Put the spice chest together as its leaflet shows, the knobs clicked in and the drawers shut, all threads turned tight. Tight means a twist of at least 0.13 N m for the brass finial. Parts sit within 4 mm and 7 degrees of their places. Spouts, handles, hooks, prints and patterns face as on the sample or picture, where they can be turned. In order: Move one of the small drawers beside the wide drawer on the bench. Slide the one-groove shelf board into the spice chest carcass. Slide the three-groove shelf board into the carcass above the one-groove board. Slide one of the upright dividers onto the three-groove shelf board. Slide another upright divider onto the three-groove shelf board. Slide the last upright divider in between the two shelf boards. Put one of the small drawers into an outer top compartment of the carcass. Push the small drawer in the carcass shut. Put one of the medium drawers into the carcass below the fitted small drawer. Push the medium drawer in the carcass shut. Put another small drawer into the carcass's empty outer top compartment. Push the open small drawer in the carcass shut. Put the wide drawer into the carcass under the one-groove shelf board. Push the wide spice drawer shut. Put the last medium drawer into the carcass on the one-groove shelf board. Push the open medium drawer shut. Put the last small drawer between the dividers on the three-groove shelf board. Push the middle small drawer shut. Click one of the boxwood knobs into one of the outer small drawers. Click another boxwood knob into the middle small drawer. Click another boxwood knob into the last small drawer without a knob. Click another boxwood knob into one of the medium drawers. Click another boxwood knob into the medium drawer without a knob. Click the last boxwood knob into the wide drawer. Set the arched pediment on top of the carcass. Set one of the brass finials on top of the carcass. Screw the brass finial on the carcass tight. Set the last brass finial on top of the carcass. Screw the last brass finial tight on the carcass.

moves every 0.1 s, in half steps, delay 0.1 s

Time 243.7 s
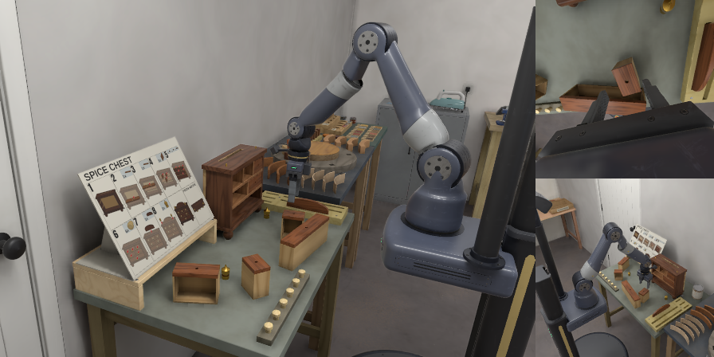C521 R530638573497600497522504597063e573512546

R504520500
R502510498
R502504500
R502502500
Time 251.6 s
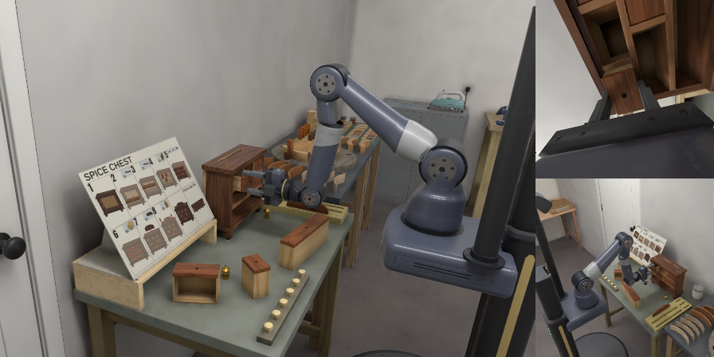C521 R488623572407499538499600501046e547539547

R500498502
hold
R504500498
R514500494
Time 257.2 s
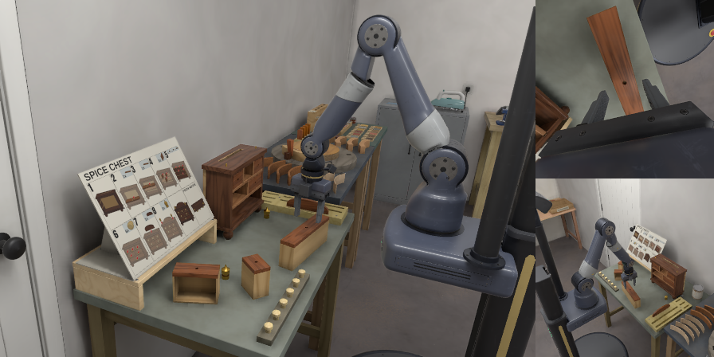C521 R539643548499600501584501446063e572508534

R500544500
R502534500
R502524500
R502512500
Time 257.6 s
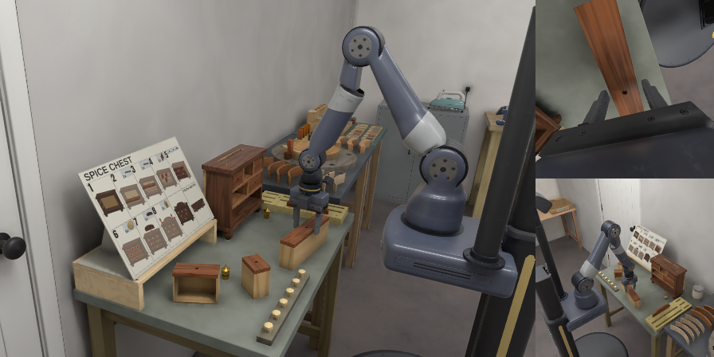C521 R539654548500600500584500446060e564515537

R502504500
hold
R502498500500500500475
hold
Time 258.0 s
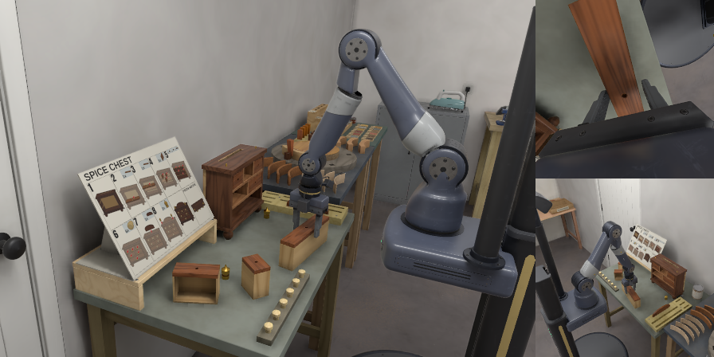C521 R539656548500600500584500446060e563516538

hold
hold
hold
hold
R500478502500500502500
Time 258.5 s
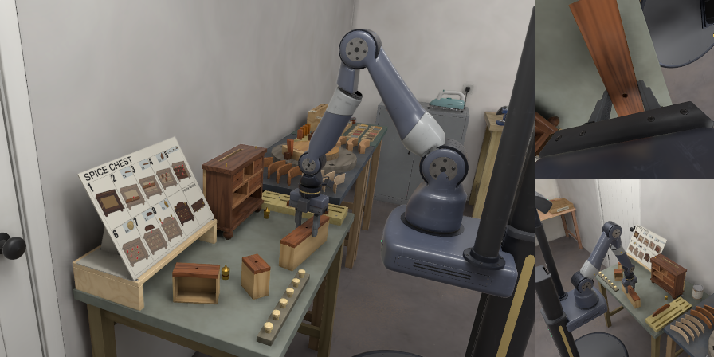C521 R539656548500600500584500446047e563516537

R496458504502498506500
R485464515511492522500
R471480527521490539500
R463486539524498549500
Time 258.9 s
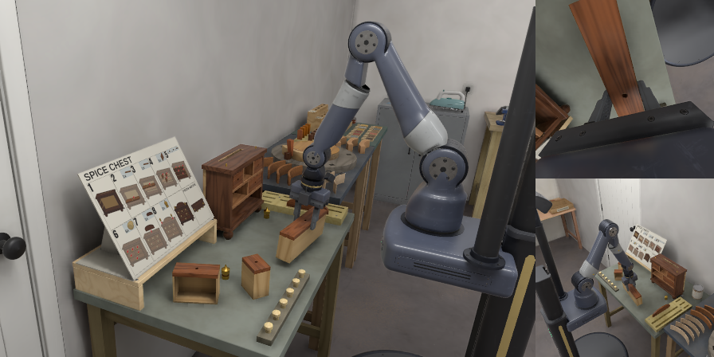C521 R537650549492600504586509449047e568512536

R460482547524504555500
R460478555526504557500
R460474563528500555500
R462476565528496553500
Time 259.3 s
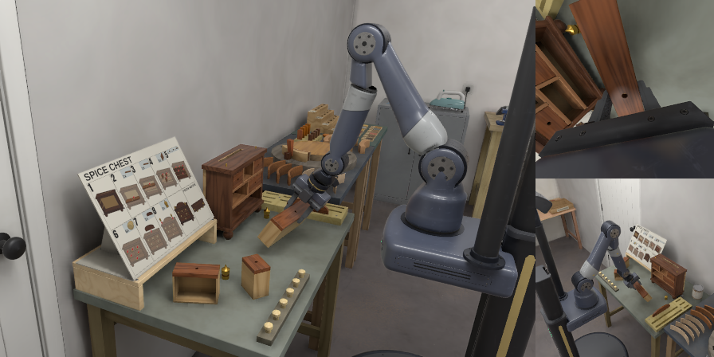C521 R529646559454586522573551455047e568513540

R464480563530494553500
R470494557528492553500
R474508553528492551500
R478524549528494553500
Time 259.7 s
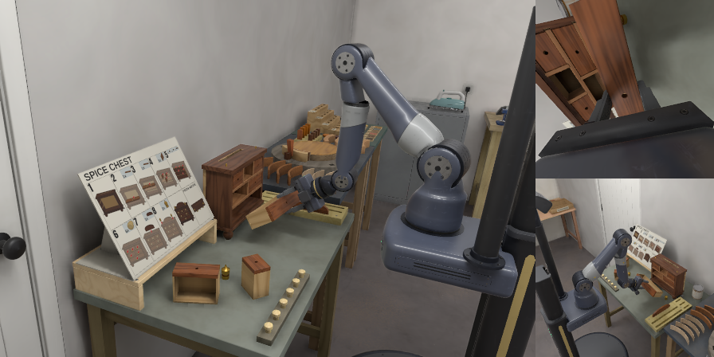C521 R520643574421550534544586474047e562526555

R483536541528494555500
R485540533530496551500
R483538527528498545500
R477522519517498527500
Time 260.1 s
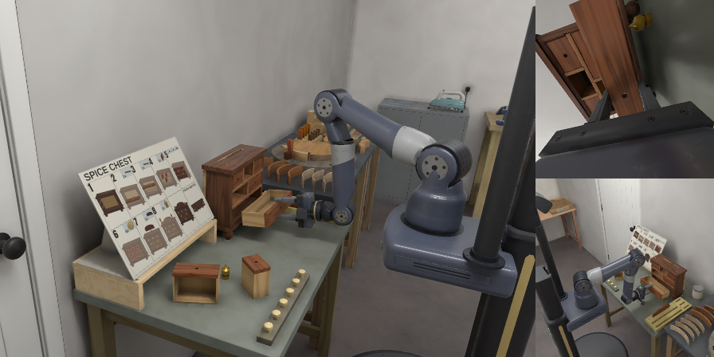C521 R516651582408509538508600495047e555560573

R476508513
R482496507
R490496504
R496498502
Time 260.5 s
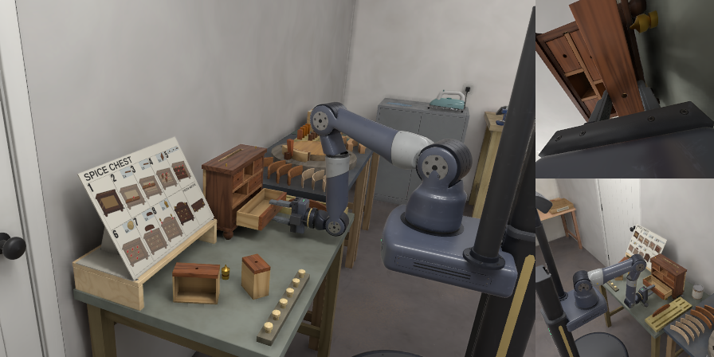C521 R511653585407500537500600500047e553570574

R498498500500500502500
hold
hold
hold
R498496502500502502500
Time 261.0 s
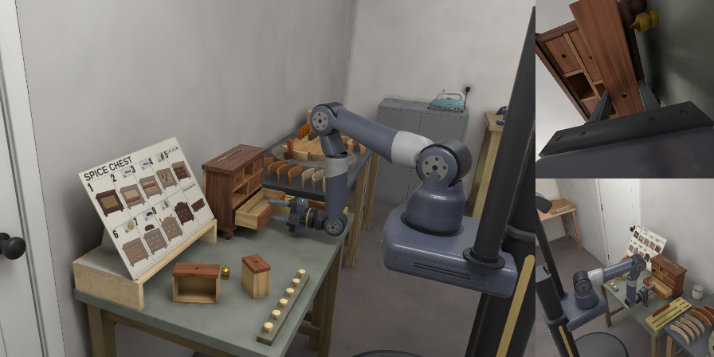C521 R510653585407500537500600500047e553570574

R492494504
R488496504
R490496504
R490496504
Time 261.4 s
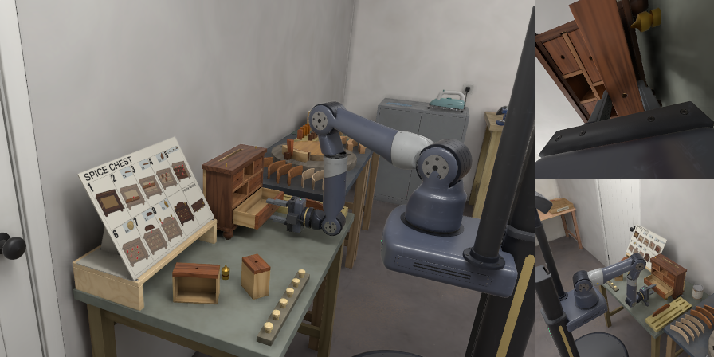C521 R508653586407499538499600500047e552570573

R490496504
hold
R498498500
hold
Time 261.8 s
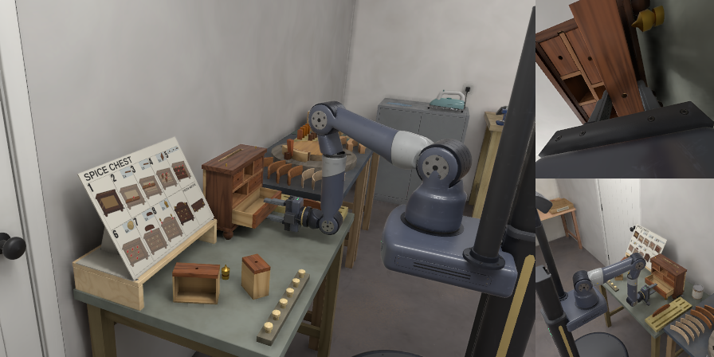C521 R507653586407500538500600500047e552569572

hold
R486496506
R470496513
R459496517
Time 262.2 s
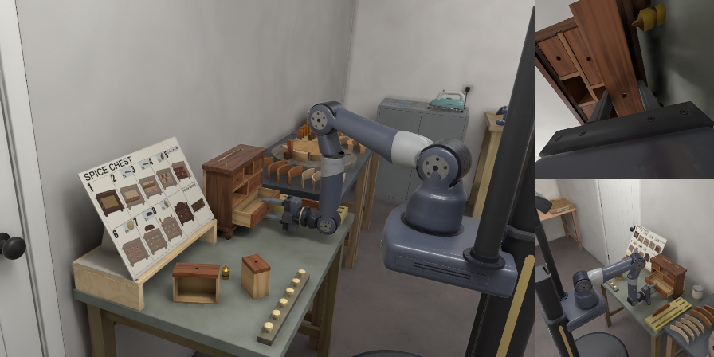C521 R505653587407499538499600500047e551569571

R457498520
R465496515
R478498509500500502510
R492498504500500500509
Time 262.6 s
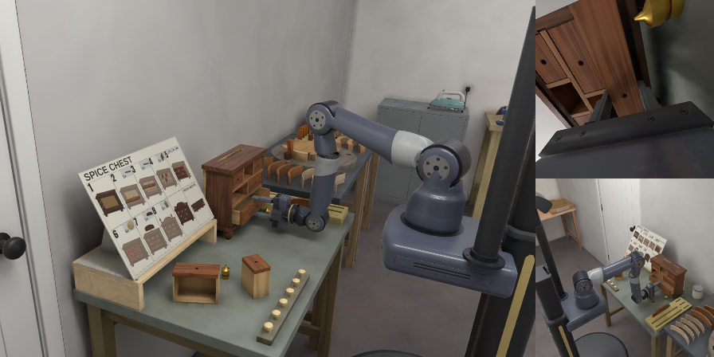C521 R496653591407499538499600500047e549569569

R500498500500500500500
hold
R504500498
R514500496
R524500491
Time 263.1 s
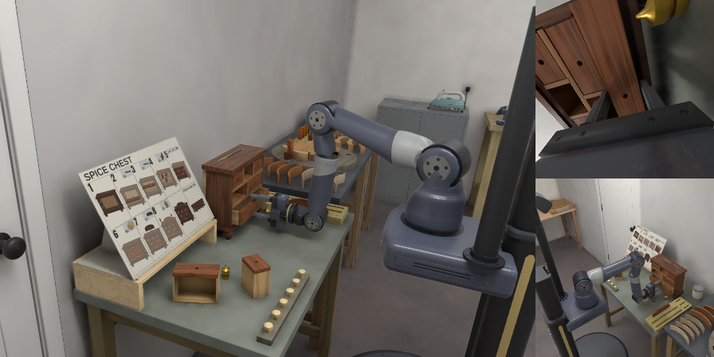C521 R495653591407499538499600500056e549569569

R528498489
R526498489
R516498493
hold
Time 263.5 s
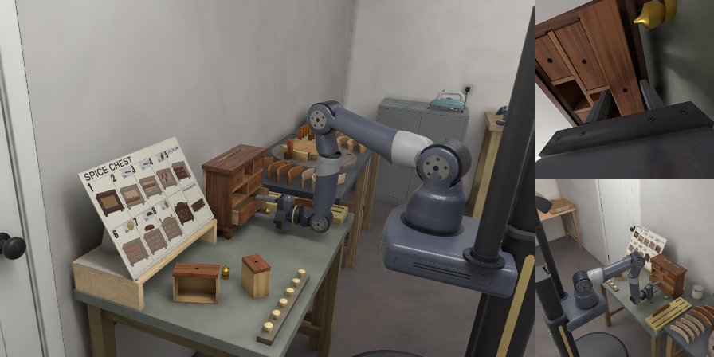C521 R500653589407499538499600500056e550569570

hold
R500498500500500500467
hold
hold
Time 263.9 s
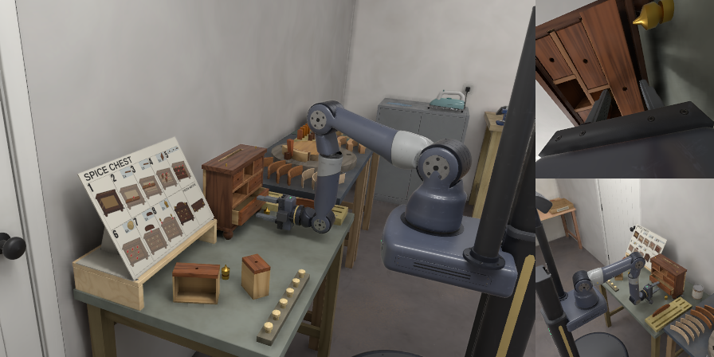C521 R501653589407499538499600500050e550569570

R502498498
hold
hold
R498498502
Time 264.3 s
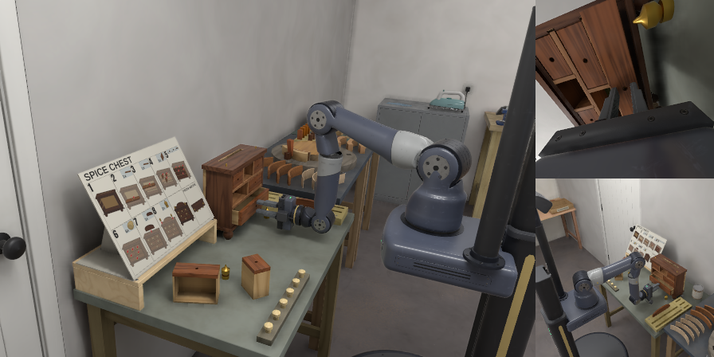C521 R501653589407499538499600500023e550569570

R486498506
R474500511
R470500513
R470498513
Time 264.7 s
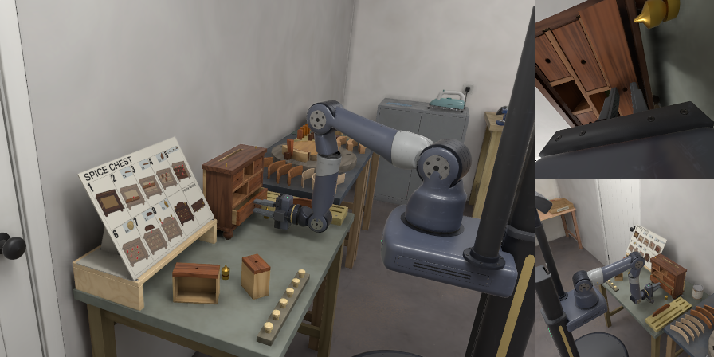C521 R497653590407499538499600500023e550569569

R478498509
R488498504
R492498504
R494498504
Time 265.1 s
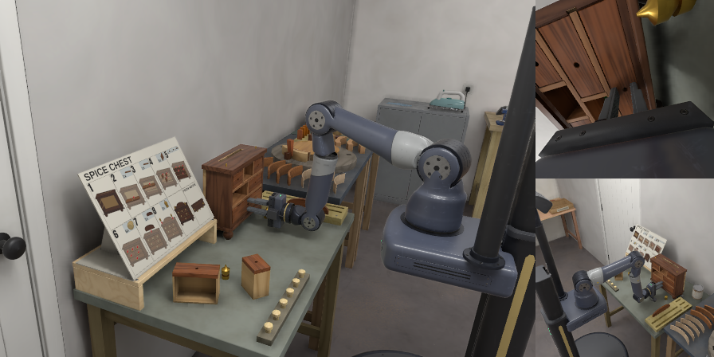C521 R492653592407499538499600500023e549569568

R494498502
hold
hold
R516498489502500498500
R531498471504498490504
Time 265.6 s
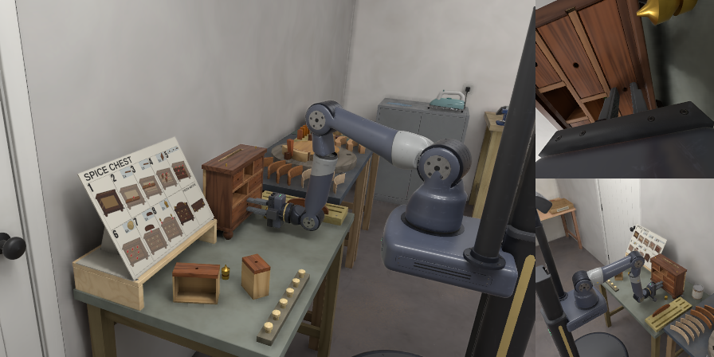C521 R492653592407499538499600500023e549569568

R518496445509492468500
R491494426516486447507
R475492415524480441500
R473490411526474441504
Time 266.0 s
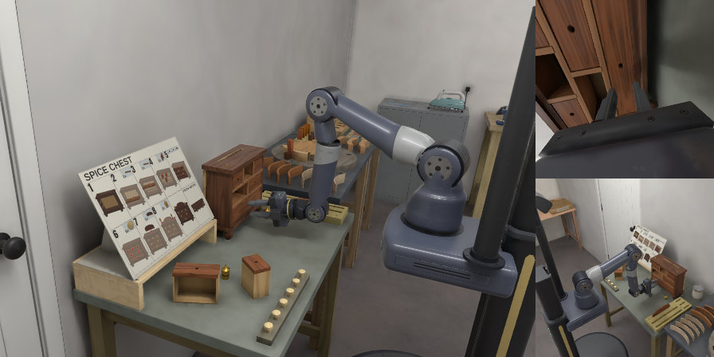C521 R493652579408522532527596511030e548557562

R473488407528468443500
R473488407530466447504
R471486405532462447500
R471486405528460451504
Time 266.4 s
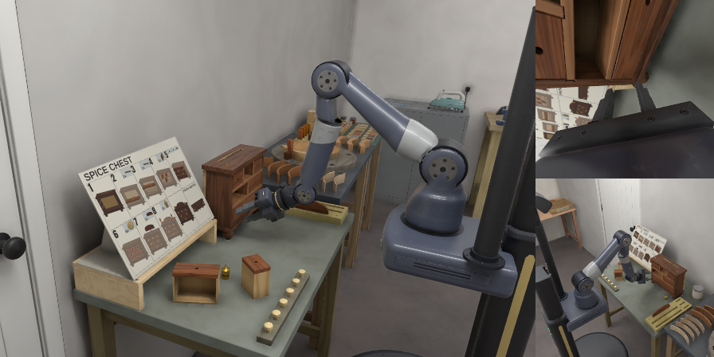C521 R488650562416550521554575537038e548537544

R468484397522458451500
R468482389518460451505
R468480383510466452500
R468480383504472452504
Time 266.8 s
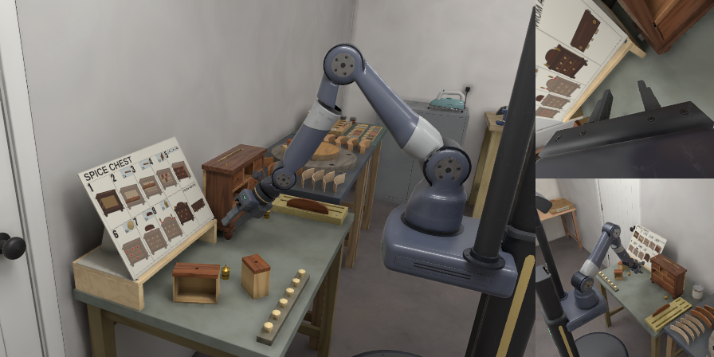C521 R479646536437578509560540569047e551525527

R470480391506474456500
R470478389510468458504
R474480397511458460500
R477480405511450462504
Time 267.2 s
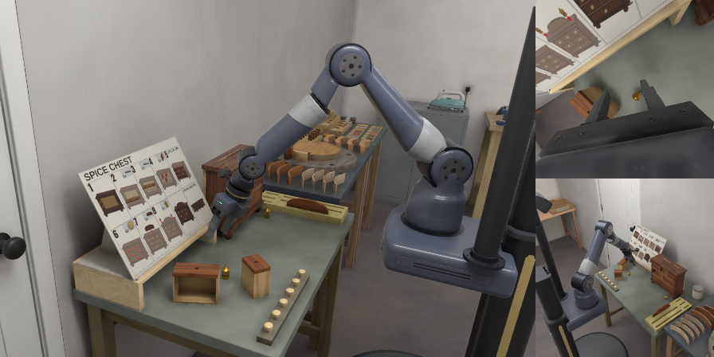C521 R472642511464593504552516584055e551524512

R477480407509448462500
R475482409505448464504
R477490419501450470500
R482500433499458476500
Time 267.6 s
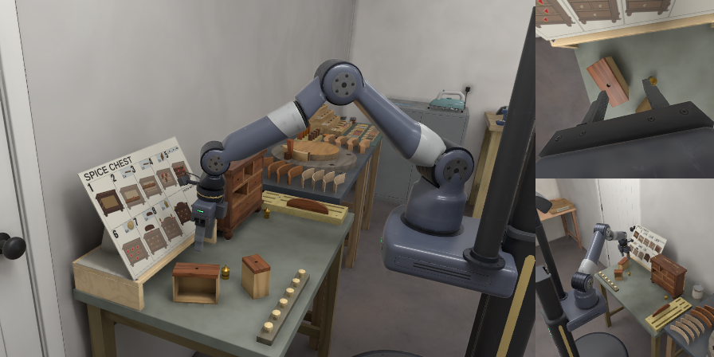C521 R466638491490600501517501598063e544533502

R491512460500476486500
R497520484500490494500
R502516500
R502508502
